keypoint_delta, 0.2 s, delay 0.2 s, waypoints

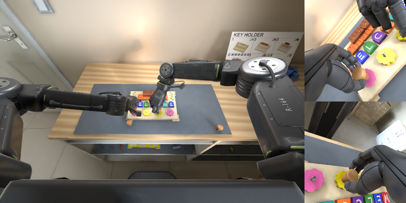R 34 504 316, 1 100 1, -55 1 -83, 23, tips 13 20 104, 21 55 105, 5 56 105, -8 34 55, -18 32 50. L -95 506 317, -1 100 0, -21 0 -98, 24, tips 13 -21 105, 20 -58 105, 5 -57 105, -8 -33 55, -18 -33 50. Base. Head 0 54. Camera 571, 0 81 59, 100 0 0

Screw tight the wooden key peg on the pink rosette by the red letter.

R501500500500500464496499536t501512497i499494498m500493497r500500497l501500498 L500501499485499532515499466t500487496i499507498m500507497r500500497l501500497 B500500500
